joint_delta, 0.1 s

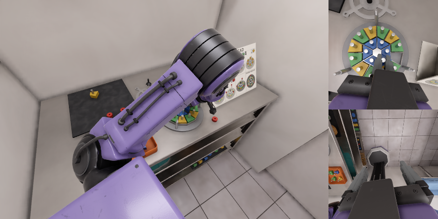R joints 151 45 65 107 -3 -123 99, 388 -170 385, 0 0 -100, 0 -100 0, 94. L joints 133 -13 -15 98 -13 -44 117, 526 396 94, 2 57 -82, 100 -5 -1, 11. Torso joints 734. Base. Head 52 48. Camera 99 62 629, 41 53 -74, 79 -62 0

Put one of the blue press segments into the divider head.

L499501499501499504499489 B500500500
